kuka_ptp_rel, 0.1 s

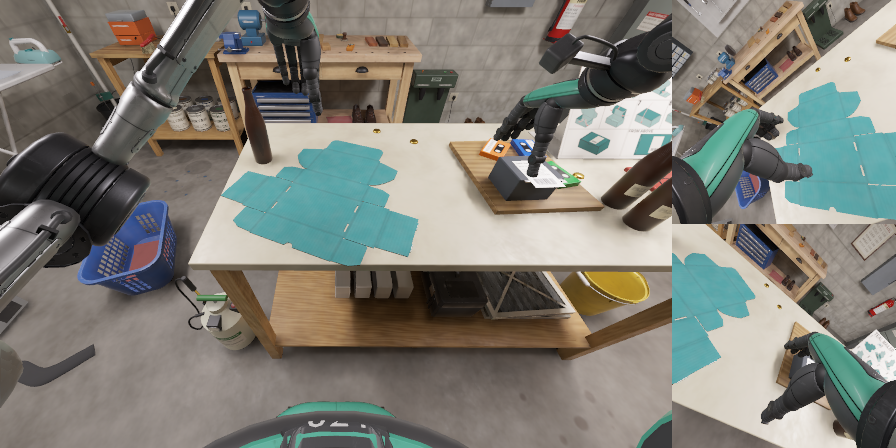R joints -18 118 22 111 92 -50 39, 502 -326 1142, 0 0 -100, 100 0 0, 96, tips 15 -12 123, 21 106 124, 4 106 125, -13 107 122, -28 104 102. L joints 80 15 -46 86 38 -105 44, 570 49 1210, 0 0 -100, -100 0 0, 78, tips 32 -7 126, 23 -109 123, 3 -91 127, -14 -92 124, -31 -90 109. Torso joints 329. Base. Head 0 45. Camera 102 0 1385, 67 0 -74, 0 -100 0

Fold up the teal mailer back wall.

L: GRIP(39.1)
L: SET_thumb({thumb_x 0.7, thumb_y -12.0, thumb_z -3.9})
L: SET_middle({middle_x 0.2, middle_y 2.4, middle_z 0.4})
L: SET_ring({ring_x 0.7, ring_y 5.1, ring_z -0.2})
L: SET_little({little_x -0.7, little_y 4.1, little_z 0.4})
